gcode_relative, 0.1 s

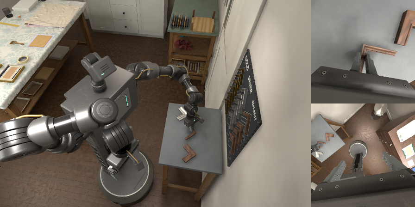R 394 -233 1476, 0 0 -100, 0 -100 0, 110. L 449 379 902, 25 -10 -96, -39 -92 -1, 15. Base. Camera 643 -410 2198, -34 52 -79, 84 54 -1

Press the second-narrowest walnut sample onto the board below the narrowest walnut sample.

T2 G91 G1 X5.7 Y-0.4 Z18.2 A0.6 B-4.2 C-2.5 S0.4
